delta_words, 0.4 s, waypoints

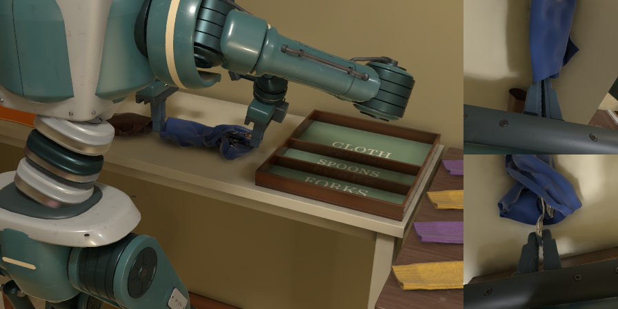R 61 678 1365, -16 95 26, 37 -19 91, 8. L -161 690 1453, -1 100 -1, -43 -1 -90, 2. Base. Camera 719, 0 46 89, 100 -1 0

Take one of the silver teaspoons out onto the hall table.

R right 1 up 1 near 1 tipaway 0 close 3 L right 0 tipaway 0 close 2 B500500500
